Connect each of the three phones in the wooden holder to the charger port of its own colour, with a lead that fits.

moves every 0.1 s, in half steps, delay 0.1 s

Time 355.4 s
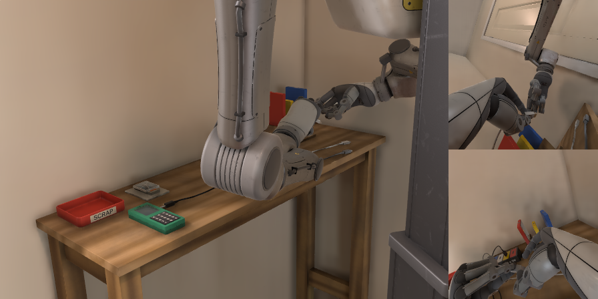C519 R555591563424548457452504588015t516529622i518573624m507547580r489543571e635563480 L548593557525532591455588482000t517457633i518440634m507451568r489454560e501572428

R527514533517498473500 L472496509481494517500t503468484
R525518531519498471500 L466494511479494521500t503468484
R523518531519498471500 L466494513479494523500t503468484
R523518531519498471500t501503500i500496500 L466496515477492523500t503468484
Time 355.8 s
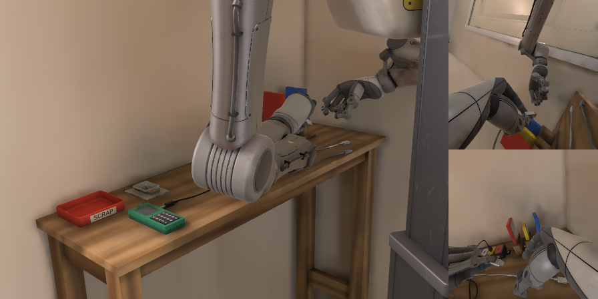C519 R563595571436567462451502587015t516529622i518573624m507547580r489543571e639560486 L542593560517546587446578470000t517457633i518440634m507451568r489454560e497572427

R523518529519498471500t501505500i500495500 L466496515477492523500t503468484
R523520529519498471500 L466496515477492523500t503468484
R523520531519498471500t500501500i500498499 L466494515477492525500t503468484
R521520529519498471500t500504499i501494498m500500498r500500498 L466494515477492525500t503468484
